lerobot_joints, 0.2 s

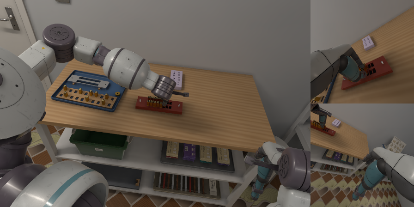R joints 15 65 64 123 81 -100 10, 469 -595 237, 0 0 -100, 100 0 0, 119, tips 21 -13 152, 30 130 154, 6 130 155. L joints 136 6 -108 92 59 -89 114, 799 -148 71, 13 4 -99, -90 -42 -13, 1, tips 22 -43 153, 24 -73 155, 9 -55 79. Torso joints 303. Base. Camera 20 -418 831, 67 27 -69, 43 -90 6
{"right_j1.pos": 14.7, "right_j2.pos": 64.8, "right_j3.pos": 63.5, "right_j4.pos": 122.9, "right_j5.pos": 80.7, "right_j6.pos": -100.1, "right_j7.pos": 10.1, "right_grip.pos": 100, "right_thumb_x.pos": 21.3, "right_thumb_y.pos": -13.5, "right_thumb_z.pos": 151.9, "right_index_x.pos": 29.9, "right_index_y.pos": 129.6, "right_index_z.pos": 153.6, "right_middle_x.pos": 5.7, "right_middle_y.pos": 130.3, "right_middle_z.pos": 154.5, "left_j1.pos": 136.4, "left_j2.pos": 6.3, "left_j3.pos": -107.6, "left_j4.pos": 92.0, "left_j5.pos": 58.9, "left_j6.pos": -89.5, "left_j7.pos": 114.1, "left_grip.pos": 1, "left_thumb_x.pos": 21.6, "left_thumb_y.pos": -42.9, "left_thumb_z.pos": 152.9, "left_index_x.pos": 23.9, "left_index_y.pos": -73.4, "left_index_z.pos": 154.7, "left_middle_x.pos": 8.7, "left_middle_y.pos": -55.0, "left_middle_z.pos": 79.5, "t1.pos": 303.1, "forward.pos": 0.0, "left.pos": 0.0, "turn_left.pos": 0.0}

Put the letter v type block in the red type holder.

{"right_j1.pos": 14.7, "right_j2.pos": 64.8, "right_j3.pos": 63.6, "right_j4.pos": 122.9, "right_j5.pos": 80.7, "right_j6.pos": -100.1, "right_j7.pos": 10.1, "right_grip.pos": 100, "right_thumb_x.pos": 21.3, "right_thumb_y.pos": -13.4, "right_thumb_z.pos": 152.0, "right_index_x.pos": 30.0, "right_index_y.pos": 129.5, "right_index_z.pos": 153.6, "right_middle_x.pos": 5.7, "right_middle_y.pos": 130.2, "right_middle_z.pos": 154.5, "left_j1.pos": 136.7, "left_j2.pos": 6.1, "left_j3.pos": -108.4, "left_j4.pos": 92.0, "left_j5.pos": 59.0, "left_j6.pos": -88.8, "left_j7.pos": 114.7, "left_grip.pos": 0, "left_thumb_x.pos": 23.6, "left_thumb_y.pos": -58.4, "left_thumb_z.pos": 147.9, "left_index_x.pos": 26.6, "left_index_y.pos": -56.3, "left_index_z.pos": 148.7, "left_middle_x.pos": 8.7, "left_middle_y.pos": -55.0, "left_middle_z.pos": 79.4, "t1.pos": 302.7, "forward.pos": 0.0, "left.pos": -0.1, "turn_left.pos": 0.0}
